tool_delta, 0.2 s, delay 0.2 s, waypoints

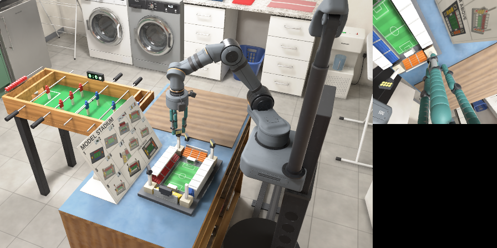R -35 1020 1328, 0 100 -2, -98 1 18, 40. Base. Camera 1173, 0 60 80, 100 -1 0

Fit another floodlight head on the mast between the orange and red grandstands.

R500500507499499501490 B500499500
